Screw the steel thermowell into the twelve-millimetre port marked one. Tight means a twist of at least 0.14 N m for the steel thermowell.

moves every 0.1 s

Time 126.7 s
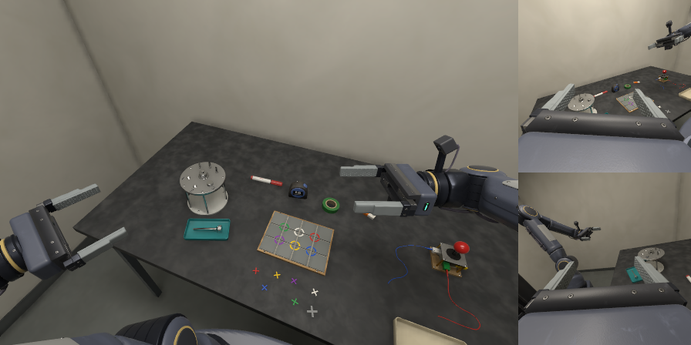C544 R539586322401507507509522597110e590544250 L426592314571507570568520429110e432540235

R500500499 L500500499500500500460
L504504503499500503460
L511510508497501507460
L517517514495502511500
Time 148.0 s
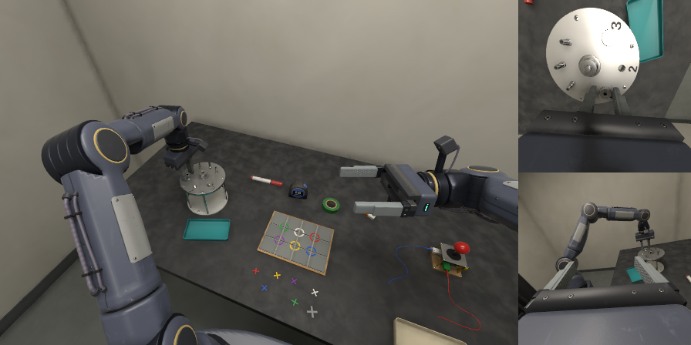C544 R539586322401507507509522597110e589544249 L434648391500600500470500404030e429562317

L500499499500447500500
L500499499500446500500e507499501
L500499499500447500500
L500499499500447500500
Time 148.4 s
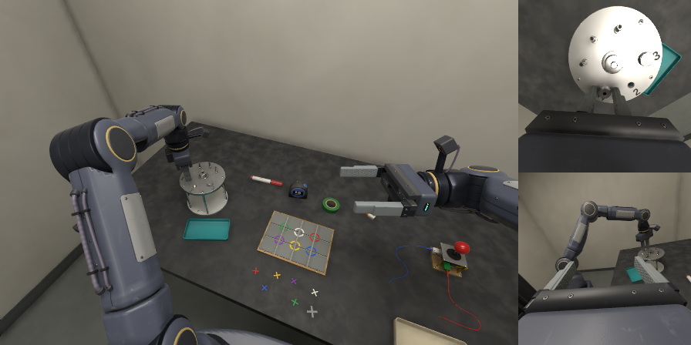C544 R539586322401507507509522597110e589544249 L434648391500600499546500411030e432561318

L501499499501447500500
L500499499501459500500
L500499499500479500500
L500499499
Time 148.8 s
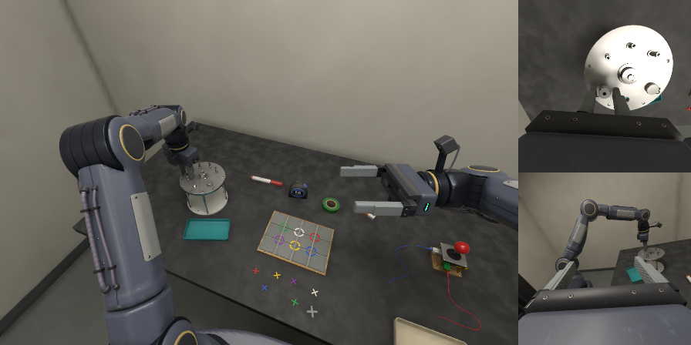C544 R539586322401507507509522597110e589544249 L434648391500600500586500449030e436560318

hold
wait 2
L500499499500500500470
hold
hold
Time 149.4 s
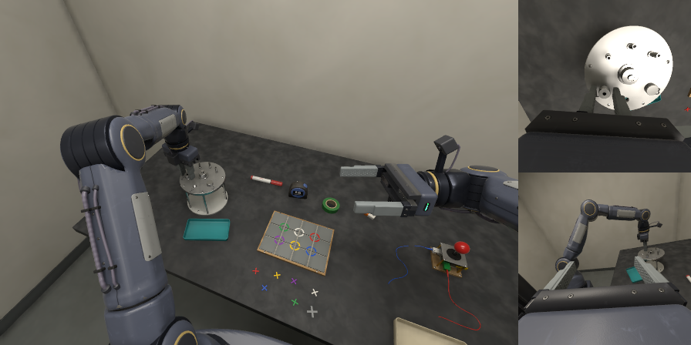C544 R539586322401507507509522597110e589544249 L434648391500600500587500451030e436560318

hold
hold
hold
L500499499500504500500
L500499499500523500500
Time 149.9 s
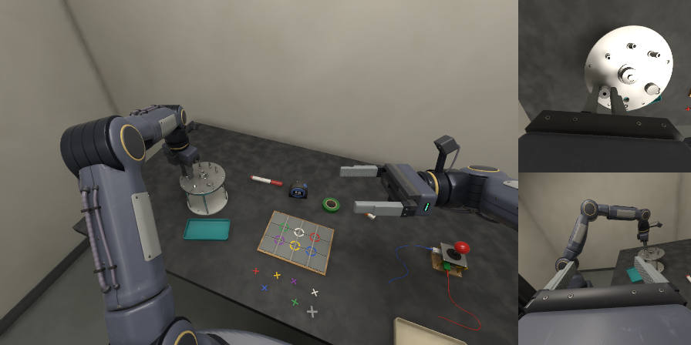C544 R539586322401507507509522597110e589544249 L434648391500600500586500449021e436560318

L500499499500544500500
L500499499500555500500
L500499499500558500500e486504499
L500499499500558500500
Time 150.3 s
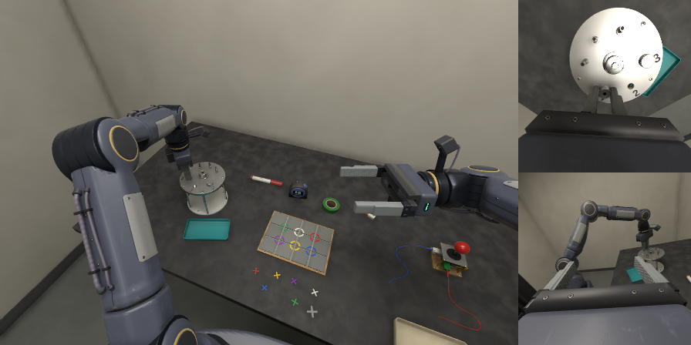C544 R539586322401507507509522597110e589544249 L434648391500600500541500409021e432561318

L500499499500557500500
L500499499500556500500
L500500499500557500500
L500500499500557500500
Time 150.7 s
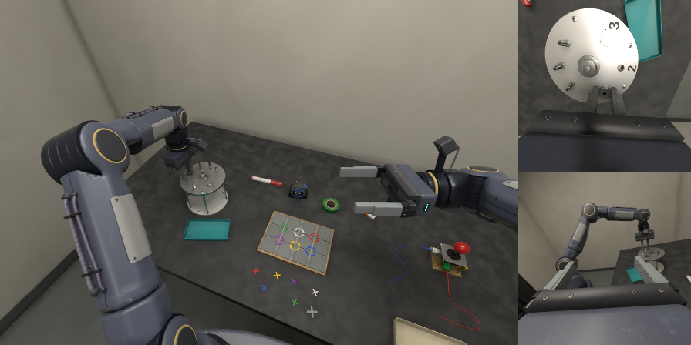C544 R539586322401507507509522597110e589544249 L434648391500600500450500414021e427562317

L500500500500557500500
L500500500500557500500e488508500
L500500500500557500500
L500500500500557500500
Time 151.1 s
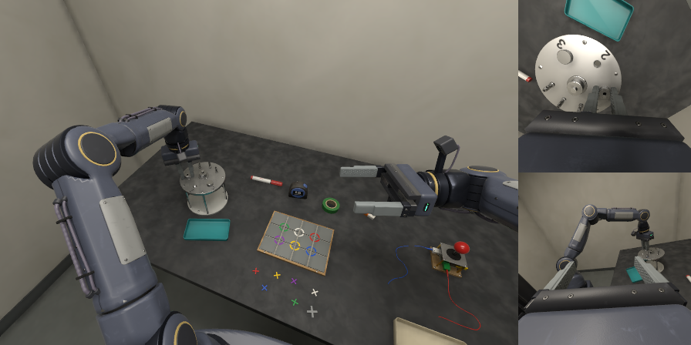C544 R539586322401507507509522597110e589544249 L434648391500600500402500479021e423565317

L500500500500556500500
L500500500500557500500
L501500500500558500500
L501500500500557500500e490508501
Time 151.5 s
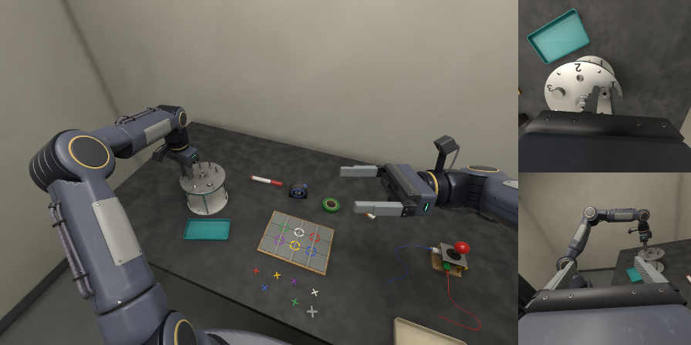C544 R539586322401507507509522597110e589544249 L434648391500600500419500558021e419567317

L501500500500557500500
L501500500500558500500
L501500500500557500500
L501500499500557499500
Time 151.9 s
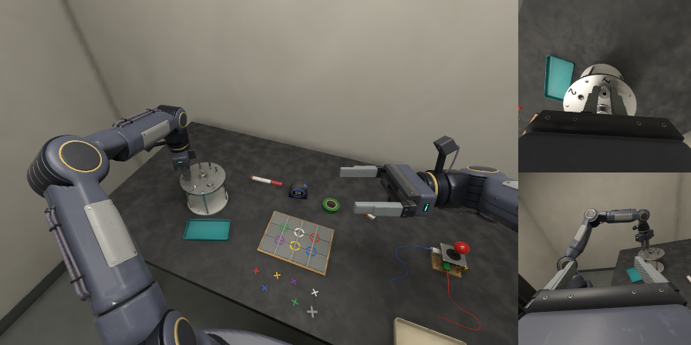C544 R539586322401507507509522597110e590544249 L434648391500600500478500598021e416570317

L501500499500558499500e491510501
L501500499500557500500
L501500499500558500500
L501500499500558500500
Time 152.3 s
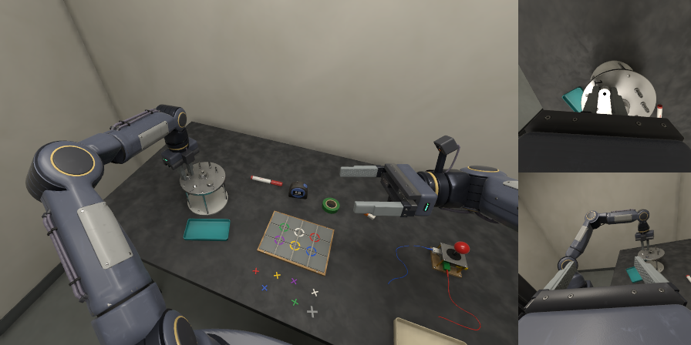C544 R539586322401507507509522597110e589544249 L434648391500600500566500575021e413573317

L501500499500558500500e492511502
L501500499500556500500
L501500499500554500500
L501500498500535500500
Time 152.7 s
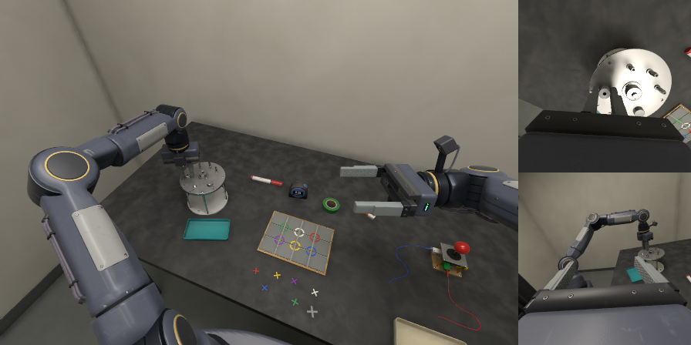C544 R539586322401507507509522597110e589544249 L434648391500600500600500504021e410576318

hold
L500499498500502500500
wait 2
L500499498500500500510
L501499498500500500509
hold
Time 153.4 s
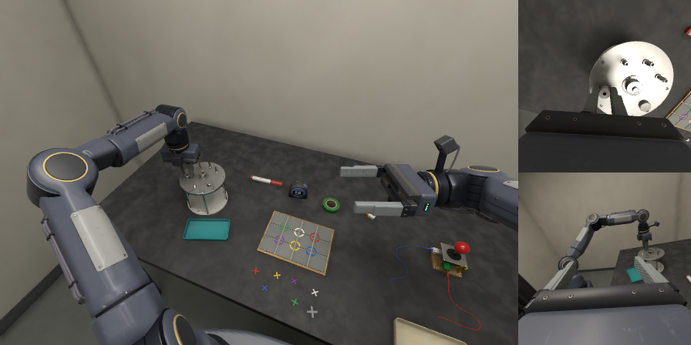C544 R539586322401507507509522597110e589544249 L434648391500600500600500492021e409577317

hold
hold
L500499499
L500499500500496500500
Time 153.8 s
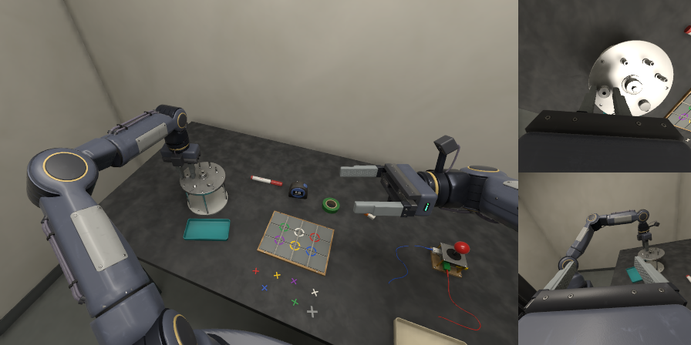C544 R539586322401507507509522597110e589544249 L434648391500600500600500492030e409577317

L500499500500477500500
L500499499500456500500e504496501
L500499499500446500500
L500499499500443500500
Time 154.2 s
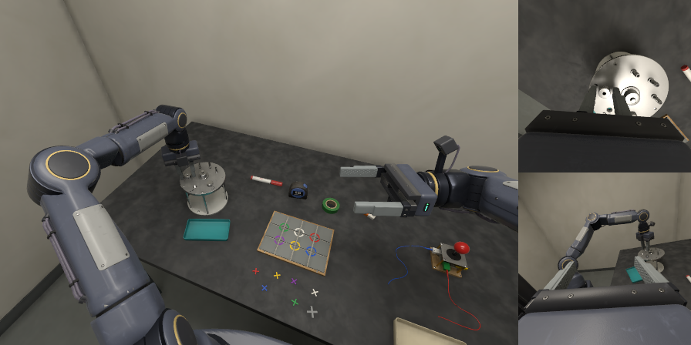C544 R539586322401507507509522597110e589544249 L434649391500600500590500543030e411575318

L500499499500442500500
L501499499500442500500
L500499499500443500500e506495500
L500498499500444500500
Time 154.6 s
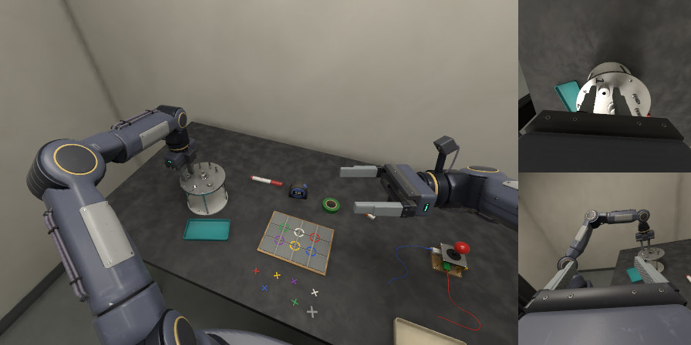C544 R539586322401507507509522597110e589544249 L434648391500600500528500596030e414572317

L500499499500443500500
L501499499500442500500
L500499498500443500500
L500499499500443500500e507496501
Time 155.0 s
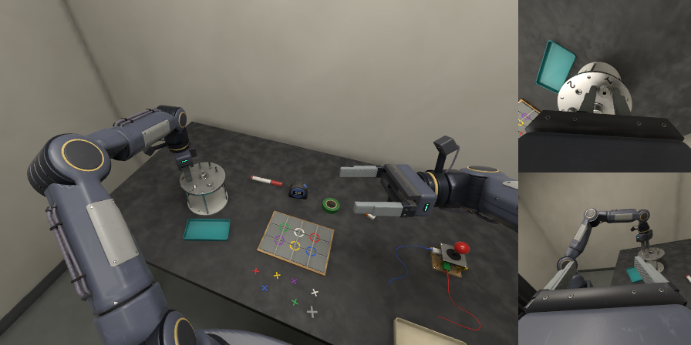C544 R539586322401507507509522597110e589544249 L434648391500600500457500590030e418568317

L500499499500443500500
L500499499500444500500
L500499499500444500500
L501499499500444500500
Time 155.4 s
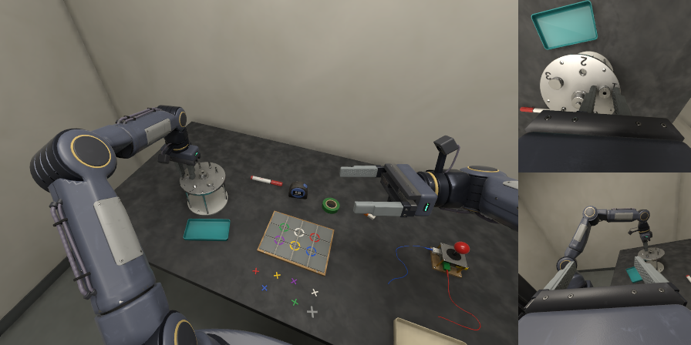C544 R539586322401507507509522597110e589544249 L434648391500600500402500519030e421566317

L501499499500443500500
L500499499500444500500e507497501
L500499499500443500500
L500499499500443500500
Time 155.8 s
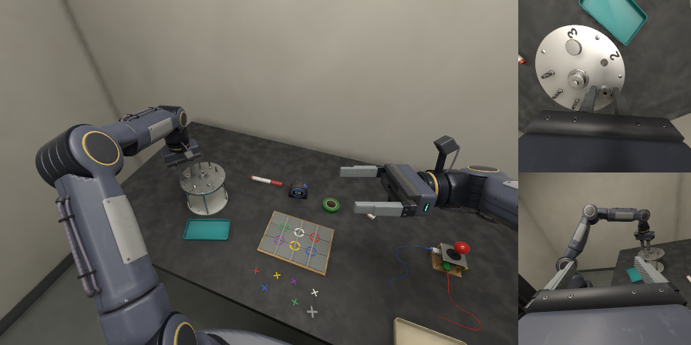C544 R539586322401507507509522597110e589544249 L434648391500600500420500440030e425564317

L500499499500442500500
L500499499500442500500
L500499499501443500500
L500498499501443500500
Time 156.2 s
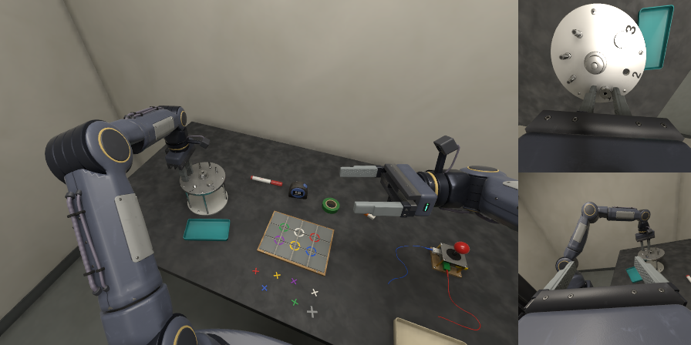C544 R539586322401507507509522597110e589544249 L434648391500600500491500400030e430562318

L500499499500442500500e508498501
L500499499500443500500
L500499499500444500500
L500499499500447500500
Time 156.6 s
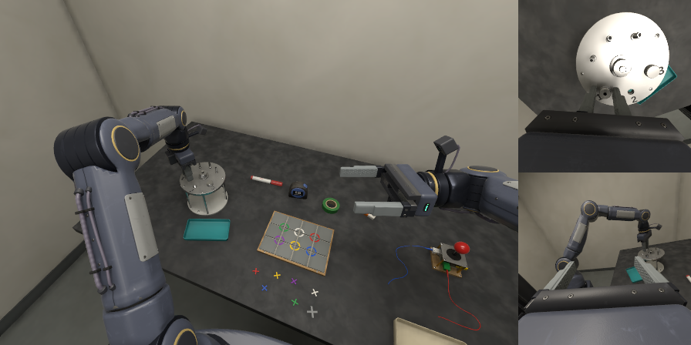C544 R539586322401507507509522597110e589544249 L434648391500600500560500420030e434560318

L501499499500466500500
hold
L500499498500498500500
hold
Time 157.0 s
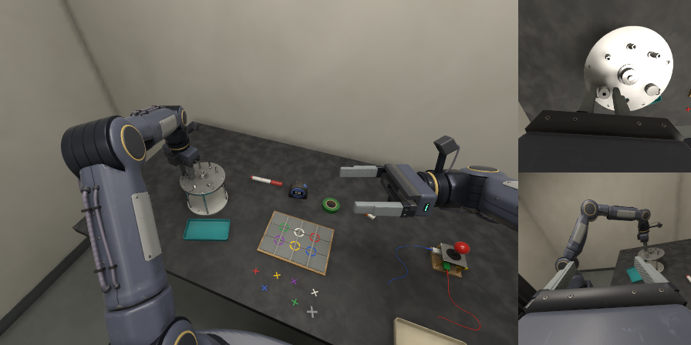C544 R539586322401507507509522597110e589544249 L434648391500600500587500450030e436560318

L499499499500500500470
hold
hold
hold
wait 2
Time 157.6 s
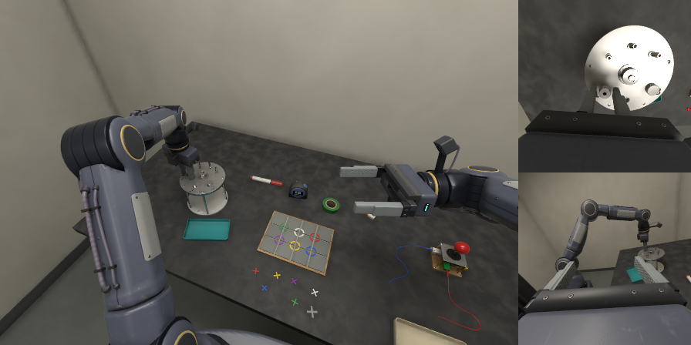C544 R539586322401507507509522597110e589544249 L434648391500600500587500450030e436560318

hold
hold
hold
hold
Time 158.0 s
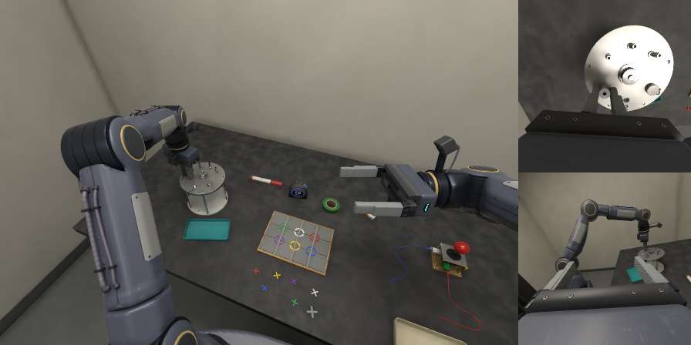C544 R539586322401507507509522597110e589544249 L434648391500600499587500450021e436560318

L500499499501504500500
L500499499501523500500
L500500499500544500500
L500500499500555500500
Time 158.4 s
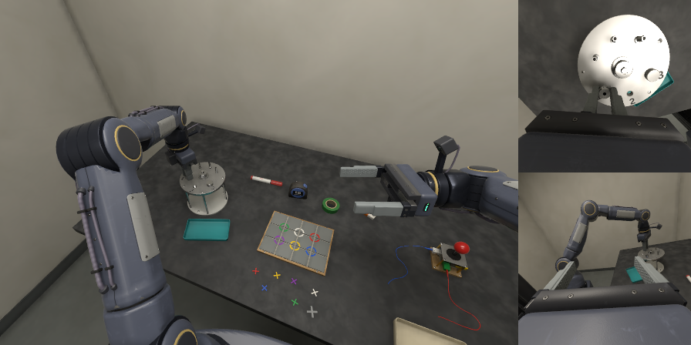C544 R539586322401507507509522597110e589544249 L434648391500600500558500419021e434560318

L500500499500557500500e487505500
L500500499500557500500
L500500499500557500500
L500500500500557500500
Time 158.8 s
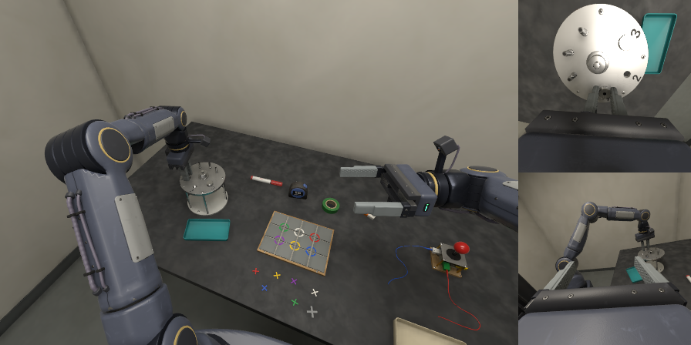C544 R539586322401507507509522597110e589544249 L434648391500600500479500402021e429562318

L500500500500558500500
L500500500501558500500
L500500500501557500500e488507500
L500500500500557500500
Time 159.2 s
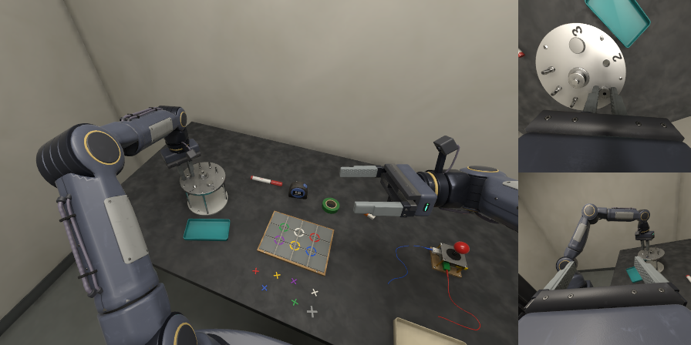C544 R539586322401507507509522597110e589544249 L434648391500600500413500451021e425564317

L500500500500557500500
L500500500500556500500
L500500500500557500500
L501500500501557500500
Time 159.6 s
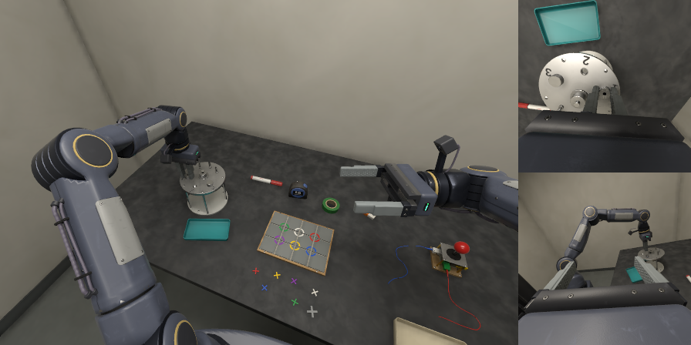C544 R539586322401507507509522597110e589544249 L434648391500600499405500531021e421566317

L501500500501557500500e489508501
L501500500500558500500
L501500500500558500500
L501500500500557500500
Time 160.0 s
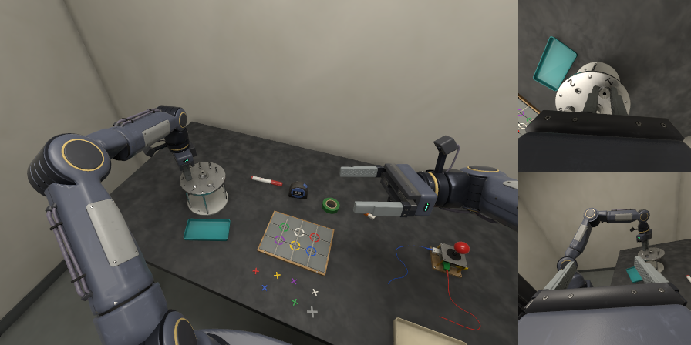C544 R539586322401507507509522597110e589544249 L434648391500600500458500591021e417569317

L501500500500558500500
L501500500500558499500
L501500500500557499500e490510501
L501500499500557500500
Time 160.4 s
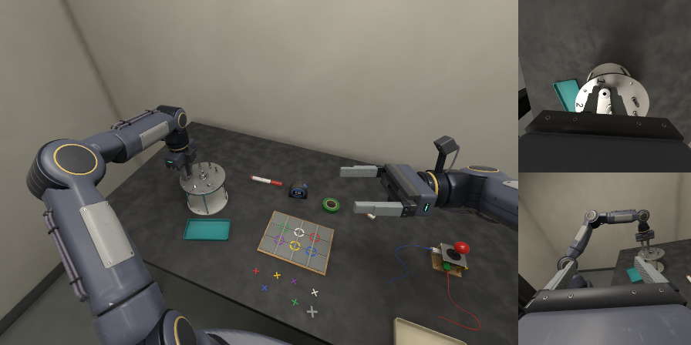C544 R539586322401507507509522597110e589544249 L434649391500600500540500592021e414572317

L501500499500558500500
L501500499500557500500
L501500499500557500500e492511502
L501500499500557500500
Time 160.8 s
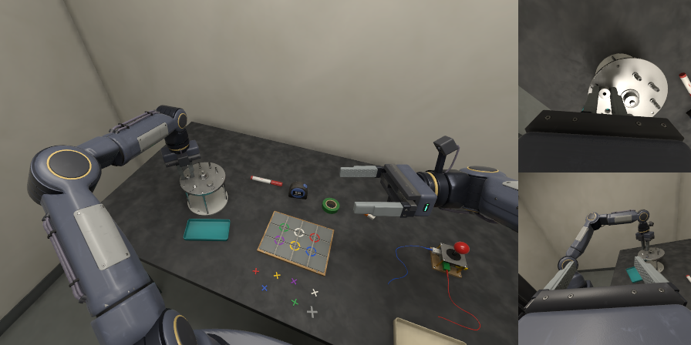C544 R539586322401507507509522597110e590544249 L434649391500600500595500532021e411575318

L501500499500553500500
L501500499500534500500
hold
L500500499500502500500
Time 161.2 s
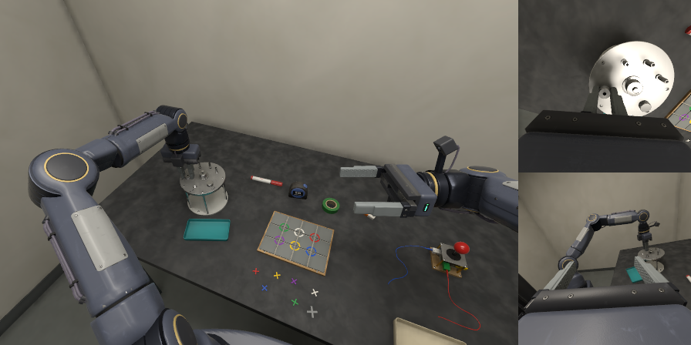C544 R539586322401507507509522597110e589544249 L434649391500600500600500491021e409577318

hold
hold
L500500499500500500510
L500500499500500500509
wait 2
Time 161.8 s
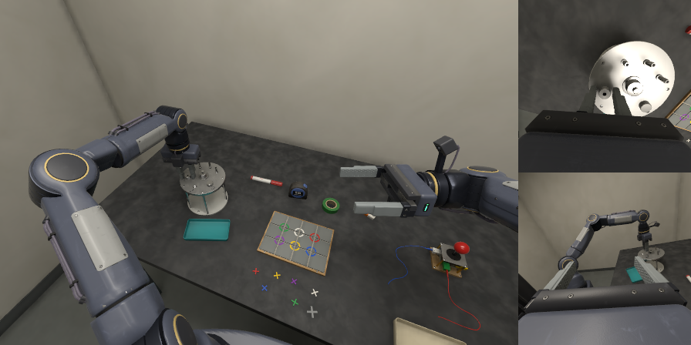C544 R539586322401507507509522597110e590544249 L434649391500600500600500491030e409577318

L501498499500496500500
L501498499500477500500
L500498499500456500500
L500499499500445500500e505495500
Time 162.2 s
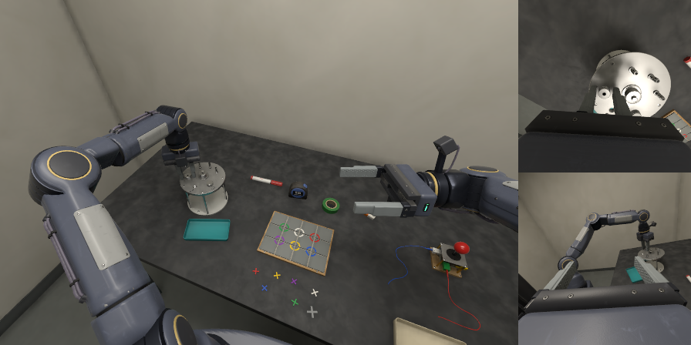C544 R539586322401507507509522597110e589544249 L434649391500600499594500533030e410576318

L500499499501443500500
L500499499500442500500
L501498498500442500500
L501499499500443500500
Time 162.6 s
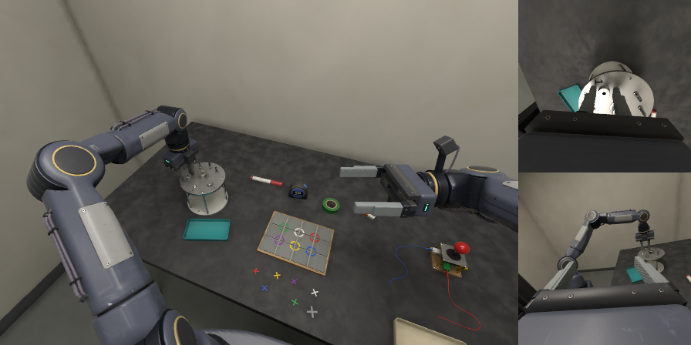C544 R539586322401507507509522597110e589544249 L434649391500600500539500592030e413573317

L500499499500443500500e507495500
L499499499500442500500
L500499499500443500500
L501499499500443500500
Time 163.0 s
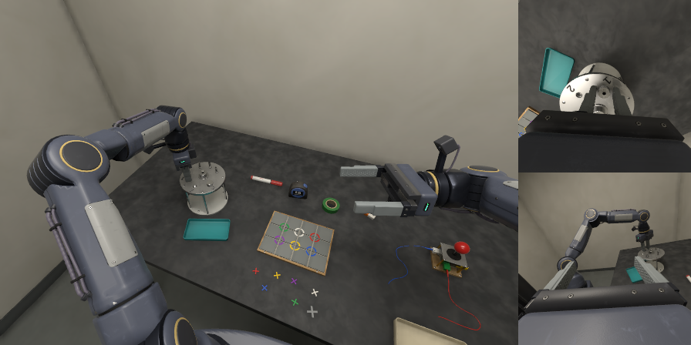C544 R539586322401507507509522597110e589544249 L434649391500600500457500590030e416569317

L501499499500443500500
L500499499500444500500e507496501
L500499499500443500500
L500499499500442500500
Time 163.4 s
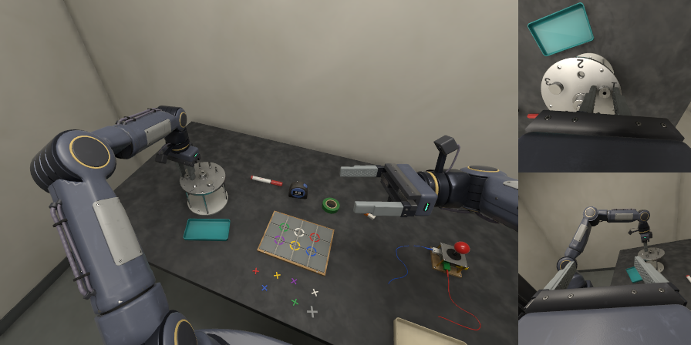C544 R539586322401507507509522597110e589544249 L434649391500600500404500529030e420567317

L500498499500443500500
L500499499500444500500
L500499498500443500500
L500499499500442500500e507497501
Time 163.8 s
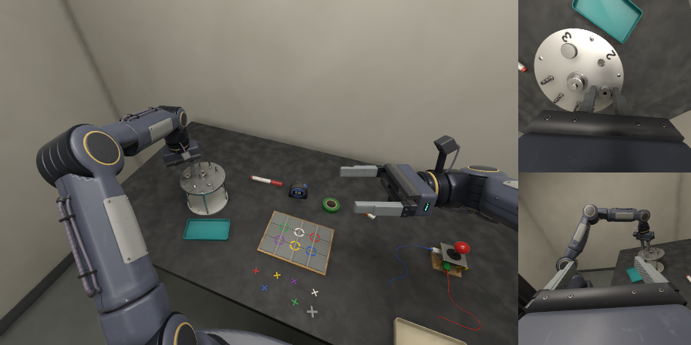C544 R539586322401507507509522597110e589544249 L434649391500600500415500448030e424564317

L500499499500444500500
L500500499500444500500
L501499499501443500500
L501499499500443500500
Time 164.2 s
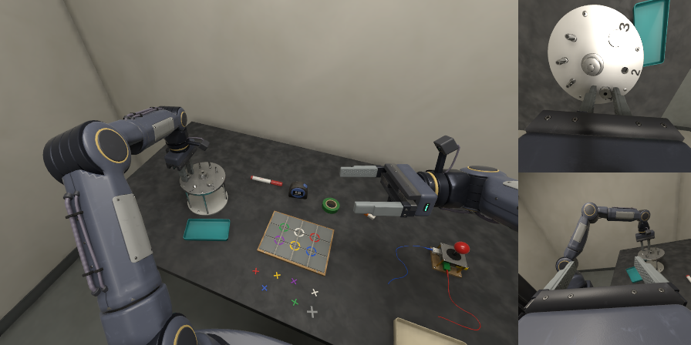C544 R539586322401507507509522597110e589544249 L434649391500600500481500402030e428562318

L500499499500443500500
L500499499500444500500
L500499499500444500500e508498501
L500499499500443500500
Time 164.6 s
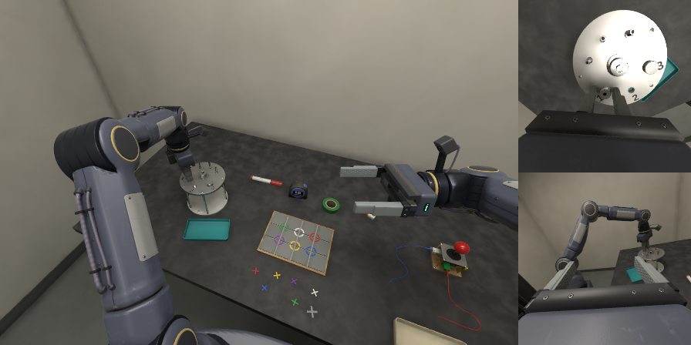C544 R539586322401507507509522597110e589544249 L434649391500600499560499420030e433561318

L500499499500448500500
L501499499501467500500
L500499499501487500500
L499499498500498500500
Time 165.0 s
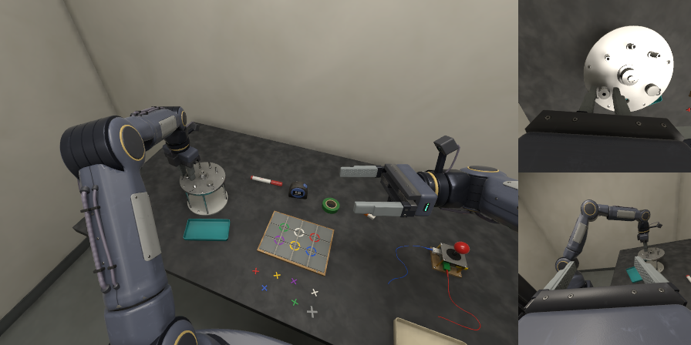C544 R539586322401507507509522597110e589544249 L434649391500600500586500450030e435560318

L499499499
hold
L500499499500500500470
hold
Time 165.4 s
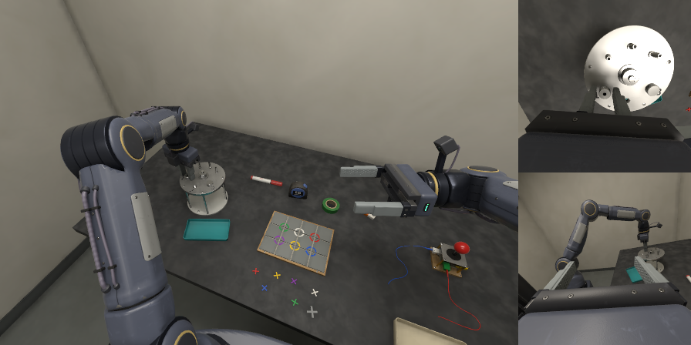C544 R539586322401507507509522597110e589544249 L434649391500600500587500450027e435560318

hold
hold
L500499499500504500500
L500499499500523500500
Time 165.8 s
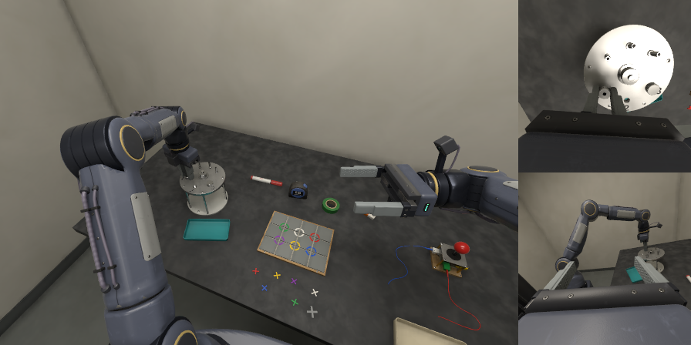C544 R539586322401507507509522597110e589544249 L434649391500600500584500445021e435560318

L500499499500544500500
L500499499500555500500
L500499499501557500500e487505499
L500499499501557500500
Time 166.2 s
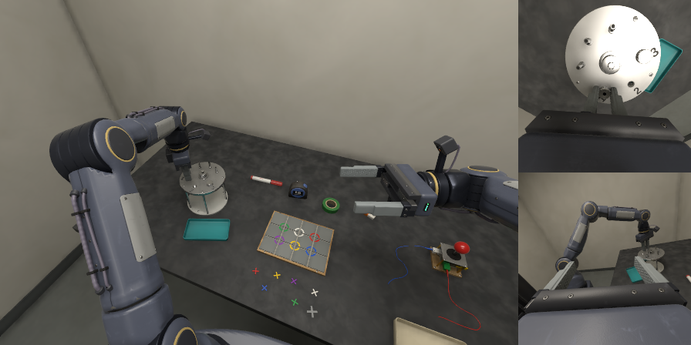C544 R539586322401507507509522597110e589544249 L434648391500600500520500402021e431561318

L500499499500557500500
L500499500500557500500
L500500500501556500500
L500500500501557500500
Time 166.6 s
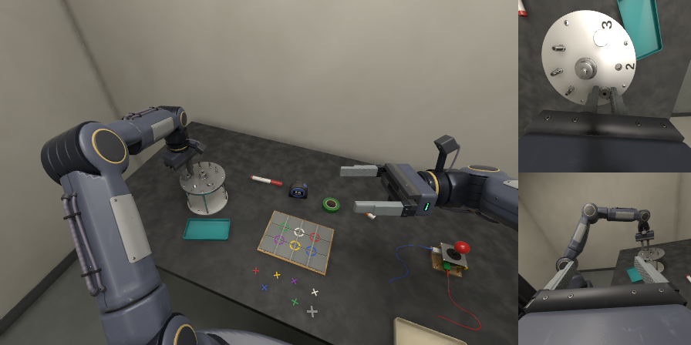C544 R539586322401507507509522597110e589544249 L434649391500600500450500413021e427563318

L500500500500558500500e488507501
L500500501500557500500
L500500501501558500500
L500500501501558500500
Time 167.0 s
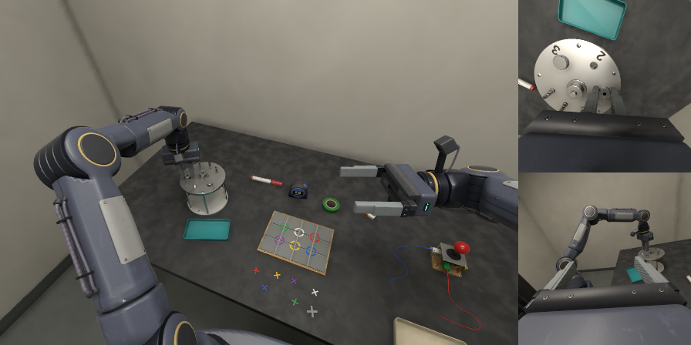C544 R539586322401507507509522597110e589544250 L434649391500600499400500490021e423565318

L500500501501556500500
L501500501501557500500
L501500501501558500500e489509501
L501500501500558499500
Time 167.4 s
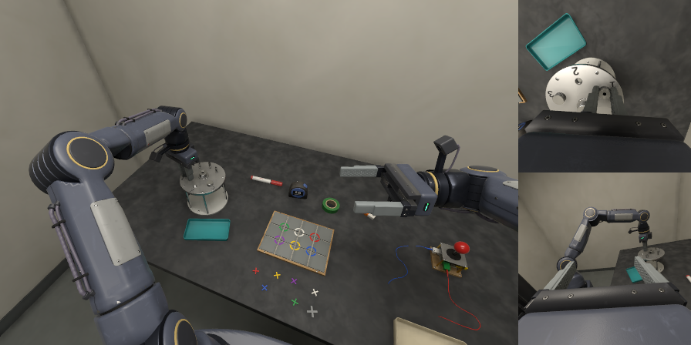C544 R539586322401507507509522597110e590544250 L434649391500600499426500567021e419567317

L501500501500558499500
L501500500501557500500
L502500500501557500500
L502500500501558500500
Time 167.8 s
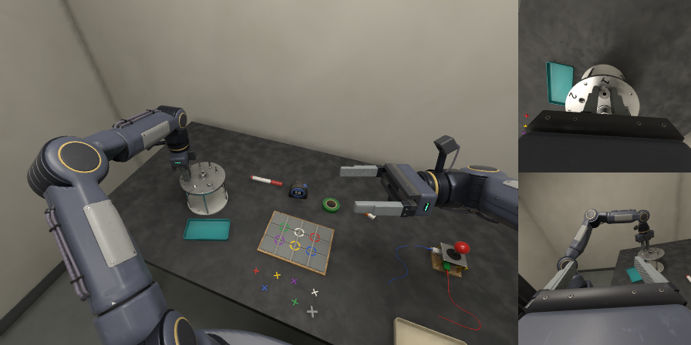C544 R539586322401507507509522597110e590544249 L434649391499600500499500600021e416570317

L502500500500558499500e490510501
L502500500500558499500
L502500499500557499500
L502500499500558500500
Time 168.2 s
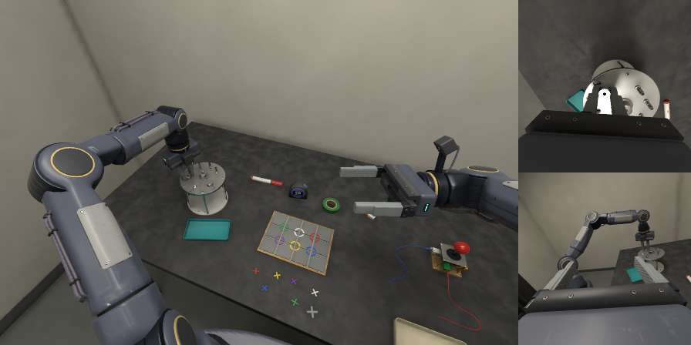C544 R539586322401507507509522597110e590544249 L434649391500600500573500568021e412574318

L501500499500557500500e492511501
L501500499500558499500
L501500499500553499500
L501499499500535500500
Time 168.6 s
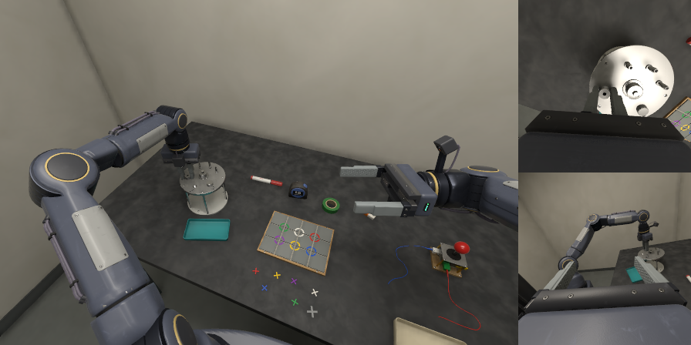C544 R539586322401507507509522597110e589544249 L434649391500600500600500496021e409577318

L501499499500513500500
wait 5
L502499498
hold
hold
L502499498500500500510
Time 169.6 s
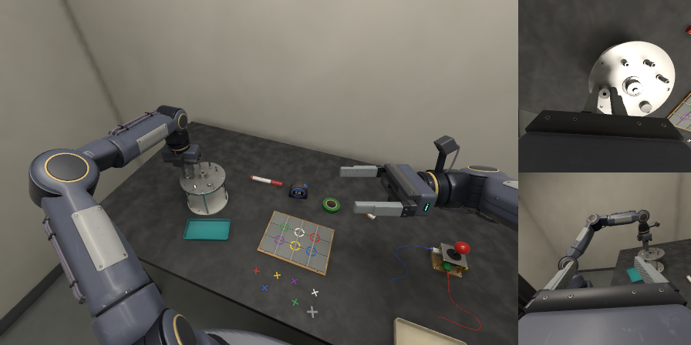C544 R539586322401507507509522597110e590544249 L434649391500600500600500491021e409578318

hold
hold
L501499499
L500499499500496500500
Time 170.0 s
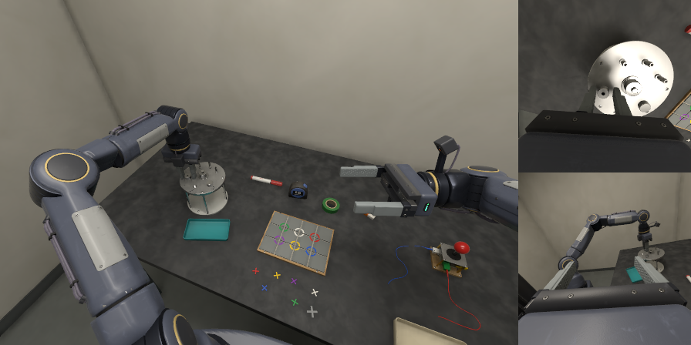C544 R539586322401507507509522597110e589544249 L435649391500600500600500491031e409578318

L500499499500479500500
L500499499500461500500
L500499499501451500500
L500499499501449500500e504495500
